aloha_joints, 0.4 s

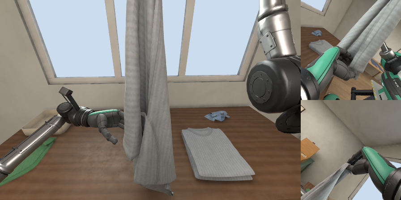R joints 105 8 -12 55 110 -85 -34, 429 -14 1603, 0 83 -55, -18 54 82, 0, tips 17 38 125, 21 52 126, 5 49 126, -12 47 121, -28 49 109. L joints 45 41 -36 93 135 -79 7, 390 60 1160, -79 -58 -21, -57 82 -9, 41, tips 15 -18 124, 21 -75 125, 4 -75 125, -13 -76 122, -27 -78 109. Torso joints 331. Base. Head -3 25. Camera 114 -5 1416, 88 -5 -46, -5 -100 0
[0.792, 0.707, -0.634, 1.620, 2.356, -1.381, 0.123, 0.43, 0.015, -0.018, 0.124, 0.021, -0.075, 0.125, 0.004, -0.075, 0.125, -0.013, -0.076, 0.122, -0.027, -0.078, 0.109, 1.829, 0.134, -0.207, 0.958, 1.924, -1.482, -0.586, 0.00, 0.017, 0.038, 0.125, 0.021, 0.052, 0.126, 0.005, 0.049, 0.126, -0.012, 0.047, 0.121, -0.028, 0.049, 0.109, 0.331, 0.000, 0.000, 0.000, -0.052, 0.436]

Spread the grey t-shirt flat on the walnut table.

[0.792, 0.707, -0.634, 1.621, 2.356, -1.381, 0.123, 0.43, 0.015, -0.018, 0.124, 0.021, -0.075, 0.125, 0.004, -0.075, 0.125, -0.013, -0.076, 0.122, -0.027, -0.078, 0.109, 1.831, 0.133, -0.207, 0.957, 1.924, -1.482, -0.585, 0.00, 0.022, 0.082, 0.098, 0.018, 0.024, 0.112, 0.005, 0.036, 0.118, -0.012, 0.047, 0.121, -0.028, 0.049, 0.109, 0.331, 0.000, 0.000, 0.000, -0.051, 0.435]
